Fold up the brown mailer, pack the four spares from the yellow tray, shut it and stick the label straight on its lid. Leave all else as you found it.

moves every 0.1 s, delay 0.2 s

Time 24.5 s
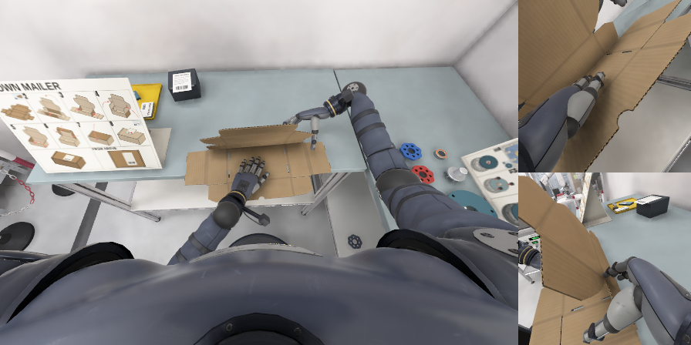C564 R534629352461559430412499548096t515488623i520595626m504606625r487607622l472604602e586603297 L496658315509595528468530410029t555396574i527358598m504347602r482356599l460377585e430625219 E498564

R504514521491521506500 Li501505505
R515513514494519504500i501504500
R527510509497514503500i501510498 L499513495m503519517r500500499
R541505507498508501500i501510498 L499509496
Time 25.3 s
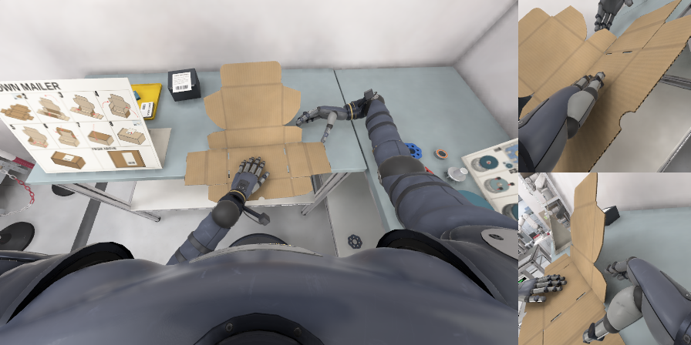C564 R554634361438550439429498570096t515488623i521606624m504606625r487607622l472604602e590598298 L495656313508596525468526409025t555396574i528361601m506350606r482356596l460378585e430625219 E498564

R504489475526483487500 L498490497498501500500i499496496m500509507
R499489472527482487500 L495497490502503498500i499496495m499502501
R498490472527482487500 L489504479506506497500i500497496m499500499
R494492473527482488500e522502473 L482508465511510494500m498487489
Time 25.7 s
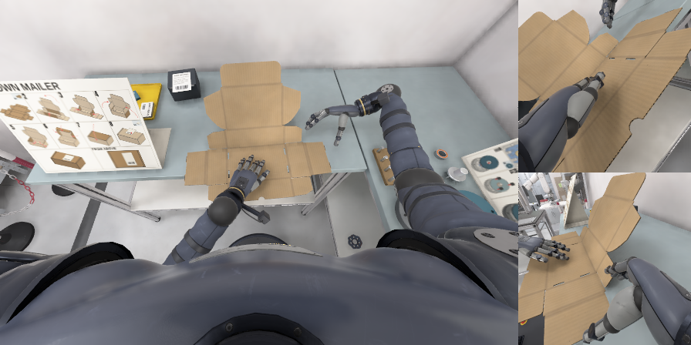C564 R559630352464580452413490549096t515488623i521604625m504606625r487607622l472604602e600601287 L494652311509597524466526410020t555396574i527359599m506364618r482355597l460378585e428624219 E498564

R486494475525483489500 L478510455516514491500m498486488
R469500481521485493500 L478511452517515489500m499490491
R455507487517486496500 L480511454517515489500m500493493
R447511492515487498500 L485510462519513488500m500496496
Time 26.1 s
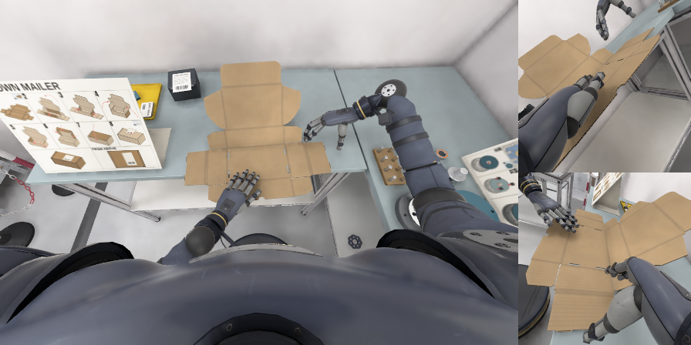C563 R550630342489598483402492518096t515488623i521604625m504606625r487607622l472604602e606603278 L486656292529586542454552428027t555396574i527357597m504350606r482355597l460378586e409609200 E498564

R443511493514488499500 L490510472520510486500
R447510493513489500500 L496510483520505484500
R454509494512490500500 L501508494520501483500
R471506497508494500500 L503505500516500487500
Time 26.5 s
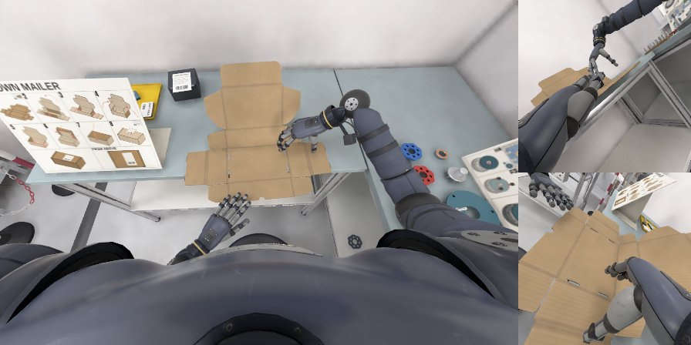C564 R527634339492600502400492498096t515488623i521604625m504606625r487607622l472604602e597609279 L483658282552561560461579454029t555396574i527357597m504347602r482355597l460378586e418603185 E498564

R487502499503497500500 L502502503509500493500
L501501502504500497500
hold
hold
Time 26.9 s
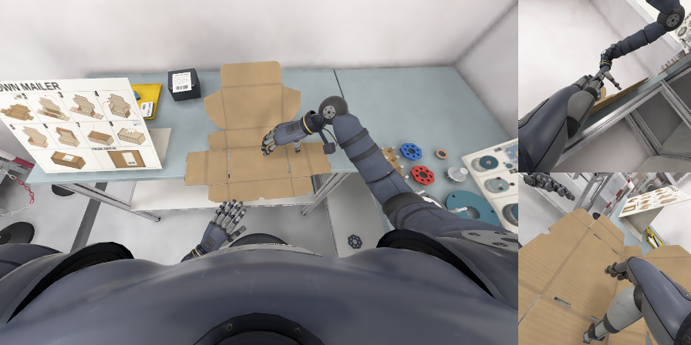C564 R521635339493600507400493494096t515488623i521604625m504606625r487607622l472604602e593611280 L484659282557547567469588465029t555396574i527357597m504347602r482355597l460378586e425608187 E498564

hold
R500501500
hold
hold
hold
